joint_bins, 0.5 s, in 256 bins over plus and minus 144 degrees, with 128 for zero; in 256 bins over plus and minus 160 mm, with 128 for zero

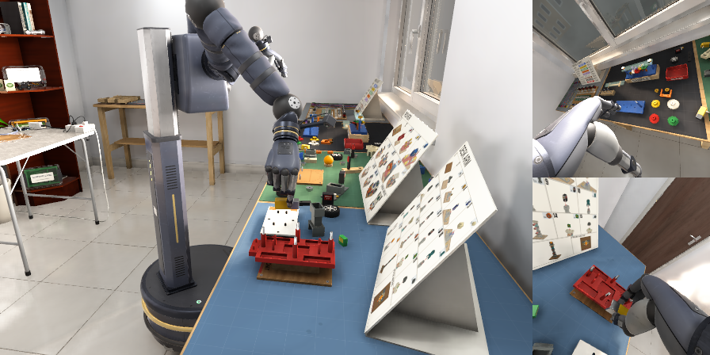R joints 50 134 -107 104 61 -49 121, -12 -731 888, 0 -1 -100, -60 -80 1, 5, tips 15 33 124, 16 61 125, 6 45 62, -10 43 56, -22 41 51. L joints 56 34 -17 111 41 -115 28, 552 264 1096, 0 0 -100, -100 0 0, 96, tips 15 12 123, 21 -106 124, 4 -106 125, -13 -107 122, -28 -104 102. Torso joints 680. Base. Camera -448 -1379 1216, 47 82 -33, 87 -50 0

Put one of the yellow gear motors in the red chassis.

133 123 119 120 127 132 130 0 128 128 128 128 128 128 128 128 128 128 128 128 128 128 128 128 128 128 128 128 128 128 255 128 128 128 128 128 128 128 128 128 128 128 128 128 128 128 128 128 128 128
